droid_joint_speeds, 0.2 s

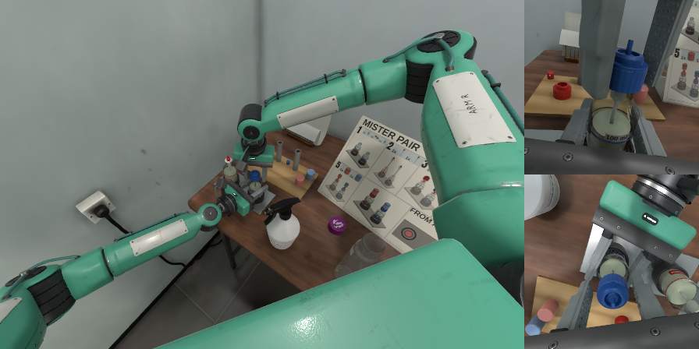R joints 100 33 -118 103 93 -66 -86, 563 -146 129, 0 0 -100, 44 90 0, 47. L joints 48 19 -86 89 117 9 114, 574 -161 71, 44 -89 -13, -90 -44 0, 45. Torso joints 630. Base. Head -18 49. Camera 129 -25 667, 62 -20 -76, -31 -95 0

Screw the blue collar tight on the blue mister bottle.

[-0.01, 0.01, 0.02, 0.01, -0.01, -0.02, -2.01, 0.57, 0.00, 0.00, 0.00, 0.00, 0.00, 0.00, 0.00, 0.68, 0.001, 0.000, 0.000, 0.00, 0.00, 0.00]
